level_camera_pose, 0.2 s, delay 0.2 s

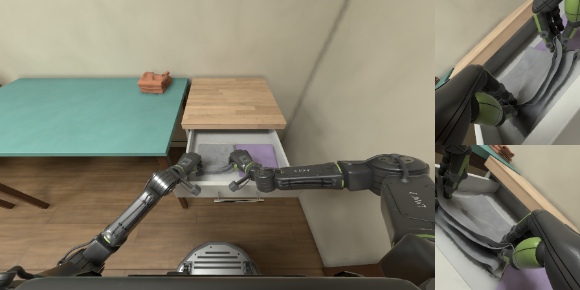R 68 559 387, -17 91 38, -39 -42 82, 0, tips 17 41 125, 21 54 126, 3 49 126, -13 48 122, -28 50 109. L -83 561 374, 18 91 38, -39 42 -82, 0, tips 15 -37 125, 22 -50 126, 4 -49 126, -13 -48 122, -27 -49 109. Base. Head 0 48. Camera 1284, 0 74 67, 100 0 0
R517640347483591538461458582000t500500500i500500500m500500500r500500500l500500500 L479640343518591538461542418000t500500500i500500500m500500500r500500500l500500500 B500500500 E500500

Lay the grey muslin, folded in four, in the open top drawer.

R517640347483591538462458582030t498482500i500516499m500520500r500522500l500520500 L479640343518591538461542418029t500513499i499480499m500480499r500482500l499479500
